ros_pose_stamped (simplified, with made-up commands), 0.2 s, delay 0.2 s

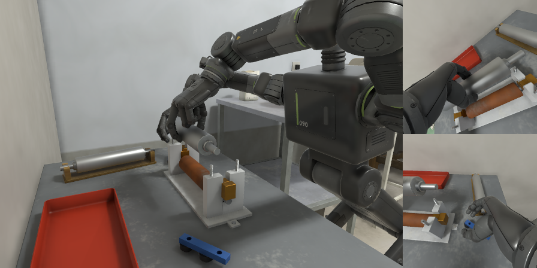R 478 -228 91, 8 58 -81, 98 -20 -5, 40, tips 15 19 124, 24 74 125, 6 74 125, -10 41 66, -21 39 60. L 516 -4 163, 0 0 -100, -100 -3 0, 36, tips 15 -22 124, 23 -73 125, 7 -73 125, -10 -41 57, -22 -41 51. Base. Camera 738 584 340, -39 -88 -27, -92 40 0
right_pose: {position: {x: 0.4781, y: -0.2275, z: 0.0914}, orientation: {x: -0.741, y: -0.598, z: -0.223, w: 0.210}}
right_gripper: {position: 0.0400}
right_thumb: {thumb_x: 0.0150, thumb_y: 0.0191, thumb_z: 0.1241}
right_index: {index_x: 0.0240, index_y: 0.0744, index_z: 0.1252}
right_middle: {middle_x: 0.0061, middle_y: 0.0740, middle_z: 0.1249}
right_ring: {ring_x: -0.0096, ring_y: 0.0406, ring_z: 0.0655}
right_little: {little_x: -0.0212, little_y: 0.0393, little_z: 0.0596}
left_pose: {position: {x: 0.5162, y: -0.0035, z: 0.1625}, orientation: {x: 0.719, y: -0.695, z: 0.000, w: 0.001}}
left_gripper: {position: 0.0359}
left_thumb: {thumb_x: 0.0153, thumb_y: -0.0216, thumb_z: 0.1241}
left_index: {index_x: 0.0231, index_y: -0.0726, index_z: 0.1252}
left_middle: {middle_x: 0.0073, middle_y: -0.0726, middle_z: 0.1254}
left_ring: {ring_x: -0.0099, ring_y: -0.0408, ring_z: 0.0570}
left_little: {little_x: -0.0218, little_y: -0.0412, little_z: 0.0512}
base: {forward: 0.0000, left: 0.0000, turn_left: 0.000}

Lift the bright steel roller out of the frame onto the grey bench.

right_pose: {position: {x: 0.4854, y: -0.1927, z: 0.0974}, orientation: {x: -0.653, y: -0.619, z: -0.312, w: 0.307}}
right_gripper: {position: 0.0399}
right_thumb: {thumb_x: 0.0151, thumb_y: 0.0192, thumb_z: 0.1241}
right_index: {index_x: 0.0239, index_y: 0.0744, index_z: 0.1252}
right_middle: {middle_x: 0.0060, middle_y: 0.0741, middle_z: 0.1248}
right_ring: {ring_x: -0.0096, ring_y: 0.0406, ring_z: 0.0650}
right_little: {little_x: -0.0210, little_y: 0.0393, little_z: 0.0597}
left_pose: {position: {x: 0.5985, y: -0.0017, z: 0.1270}, orientation: {x: 0.719, y: -0.696, z: -0.001, w: 0.000}}
left_gripper: {position: 0.0212}
left_thumb: {thumb_x: 0.0200, thumb_y: -0.0645, thumb_z: 0.1060}
left_index: {index_x: 0.0208, index_y: -0.0493, index_z: 0.1183}
left_middle: {middle_x: 0.0055, middle_y: -0.0495, middle_z: 0.1162}
left_ring: {ring_x: -0.0100, ring_y: -0.0427, ring_z: 0.0560}
left_little: {little_x: -0.0215, little_y: -0.0413, little_z: 0.0509}
